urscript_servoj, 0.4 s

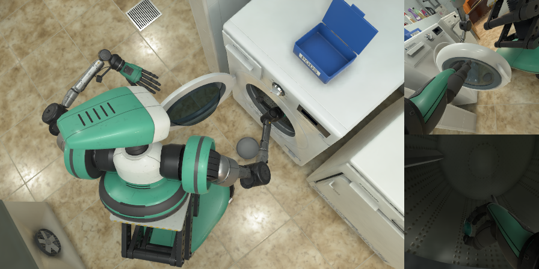R joints 25 36 -10 72 -20 -41 84, 555 -532 321, 16 -19 -97, 63 -74 25, 33, tips 15 21 124, 24 70 125, 6 70 125, -10 41 59, -22 41 53. L joints 73 54 -51 93 -67 83 95, 525 173 571, -6 -20 -98, 37 91 -20, 30, tips 55 -104 74, 27 -143 97, 4 -154 102, -17 -145 97, -40 -123 85. Torso joints 13. Camera 42 -378 1904, 20 17 -97, 13 -98 -15
servoj([0.4408, 0.6367, -0.1671, 1.2591, -0.3527, -0.7237, 1.4713]) # right
rq_move(166) # right
set_thumb([0.015, 0.021, 0.124]) # right
set_index([0.024, 0.070, 0.125]) # right
set_middle([0.006, 0.070, 0.125]) # right
set_ring([-0.010, 0.041, 0.059]) # right
set_little([-0.022, 0.041, 0.053]) # right
servoj([1.2710, 0.9375, -0.8846, 1.6303, -1.1733, 1.4539, 1.6564]) # left
rq_move(176) # left
set_thumb([0.055, -0.104, 0.074]) # left
set_index([0.027, -0.143, 0.097]) # left
set_middle([0.004, -0.154, 0.102]) # left
set_ring([-0.017, -0.145, 0.097]) # left
set_little([-0.040, -0.123, 0.085]) # left
set_torso([0.013])

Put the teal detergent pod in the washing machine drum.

servoj([0.6968, 0.5460, -0.2245, 0.8007, -0.3769, -0.5077, 1.4512]) # right
rq_move(206) # right
set_thumb([0.015, 0.026, 0.124]) # right
set_index([0.024, 0.068, 0.124]) # right
set_middle([0.006, 0.067, 0.124]) # right
rq_move(177) # left
set_thumb([0.056, -0.104, 0.074]) # left
